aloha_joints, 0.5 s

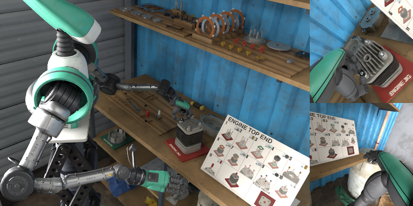R joints -42 36 9 129 -3 -25 67, 383 -293 166, 51 29 -81, 84 -38 39, 96, tips 15 -21 118, 21 115 119, 4 116 120, -12 116 116, -28 111 97. L joints 26 24 -36 102 9 -82 43, 516 133 169, 0 2 -100, -99 -11 0, 9, tips 18 -30 107, 18 -64 108, 6 -44 74, -10 -40 66, -22 -40 58. Torso joints 445. Base. Camera 184 -1098 1038, 13 84 -52, 99 -12 5
[0.462, 0.417, -0.629, 1.775, 0.154, -1.429, 0.754, 0.09, 0.018, -0.030, 0.107, 0.018, -0.064, 0.108, 0.006, -0.044, 0.074, -0.010, -0.040, 0.066, -0.022, -0.040, 0.058, -0.726, 0.624, 0.157, 2.255, -0.045, -0.442, 1.176, 1.00, 0.015, -0.021, 0.118, 0.021, 0.115, 0.119, 0.004, 0.116, 0.120, -0.012, 0.116, 0.116, -0.028, 0.111, 0.097, 0.445, 0.000, 0.000, 0.000]

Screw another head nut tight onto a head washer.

[0.442, 0.441, -0.599, 1.832, 0.147, -1.481, 0.782, 0.12, 0.018, -0.028, 0.107, 0.018, -0.066, 0.108, 0.006, -0.044, 0.074, -0.010, -0.040, 0.066, -0.021, -0.039, 0.060, -0.726, 0.624, 0.157, 2.256, -0.046, -0.443, 1.175, 1.00, 0.015, -0.021, 0.118, 0.021, 0.115, 0.119, 0.004, 0.116, 0.120, -0.012, 0.115, 0.117, -0.028, 0.113, 0.096, 0.445, 0.000, 0.000, 0.001]
